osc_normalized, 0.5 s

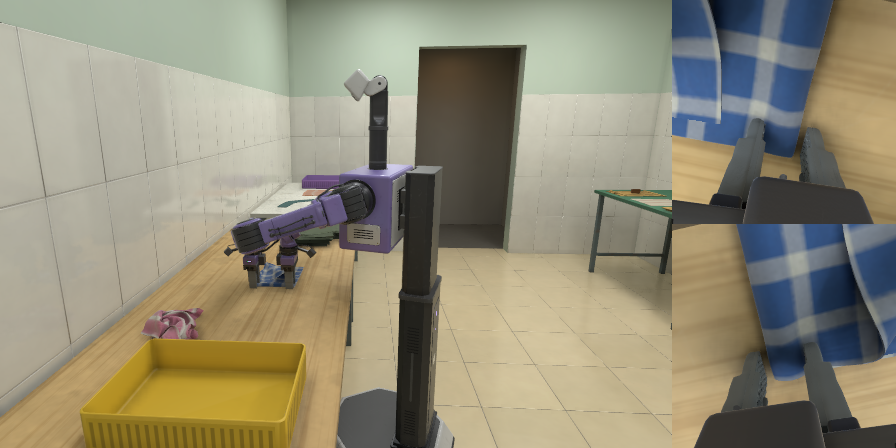R 362 59 15, 3 -8 -100, 29 -95 9, 33. L 493 98 14, 3 -8 -100, -29 95 -9, 31. Base. Camera -349 1407 616, 35 -90 -24, -93 -36 -1

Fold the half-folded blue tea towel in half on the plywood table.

[0.004, -0.027, 0.002, -0.012, 0.005, -0.001, 0.55, 0.004, -0.027, 0.005, 0.000, -0.006, 0.000, 0.57, 0.000, 0.000, 0.000]
